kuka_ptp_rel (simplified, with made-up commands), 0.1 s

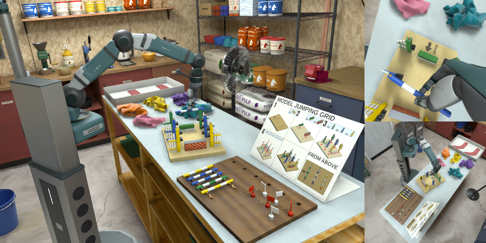R joints 42 44 72 71 -68, 440 -381 191, -62 -19 -76, 66 40 -64, 0, tips 15 35 125, 16 57 126, 6 44 68. Torso joints 703. Base. Camera -702 -1179 684, 74 55 -37, 57 -82 -7

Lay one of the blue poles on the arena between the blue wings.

PTP_REL {A1 -1.43, A2 1.34, A3 -0.35, A4 -0.03, A5 -2.87}
